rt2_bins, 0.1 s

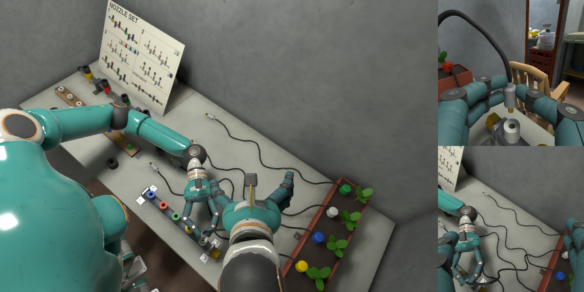R 432 -145 391, 57 58 -58, 80 -56 22, 126, tips 0 -75 146, 12 74 147, -12 74 147. L 345 -117 121, -43 -90 -8, -90 43 -9, 9, tips 0 13 143, 12 -12 145, -12 -14 145. Base. Camera 237 -269 850, 35 42 -84, 84 -55 7

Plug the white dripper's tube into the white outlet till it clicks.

0 128 128 128 128 128 128 0 128 128 128 128 128 128 128 128 128 128 128 125 129 127 128 255 128 128 128 128 128 128 128 128 128 128 128 128
